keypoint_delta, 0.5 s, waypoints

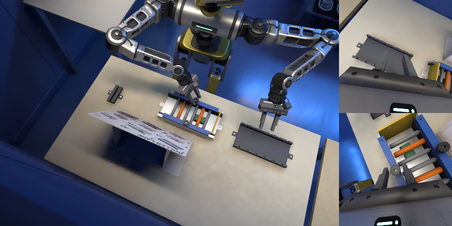R 141 1059 531, 46 81 -37, -62 0 -78, 39. L 437 978 355, -13 71 -70, -98 0 19, 39. Base. Camera 1979, 1 92 40, 100 -1 0

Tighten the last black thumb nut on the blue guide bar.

R530484477440536546440536546 L500500500 B500500500
